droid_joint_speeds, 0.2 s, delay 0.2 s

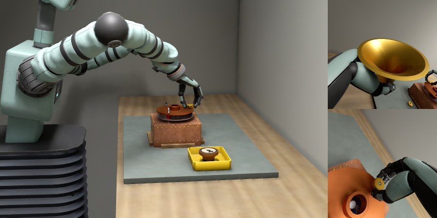R joints 126 62 -112 108 -115 51 -130, 568 -123 981, 0 0 -100, 96 29 0, 22, tips 13 25 104, 20 60 105, 5 58 105. L joints 17 75 13 106 141 -56 50, 498 303 1078, 0 -95 -31, -100 0 0, 28, tips 13 -19 104, 20 -58 105, 5 -59 105. Torso joints 187. Base. Camera 349 -1661 1363, 8 97 -25, 100 -9 -1

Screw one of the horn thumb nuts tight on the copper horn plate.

[0.14, -0.72, -0.12, -0.55, 0.20, 1.40, 1.19, 0.96, -0.001, 0.005, 0.000, 0.001, -0.007, -0.002, 0.000, -0.005, -0.001, 0.02, 0.01, -0.02, 0.00, -0.01, 0.01, 0.01, 0.84, 0.000, 0.000, 0.000, 0.000, 0.000, 0.000, 0.000, 0.000, 0.000, 0.000, 0.000, 0.000, 0.00]
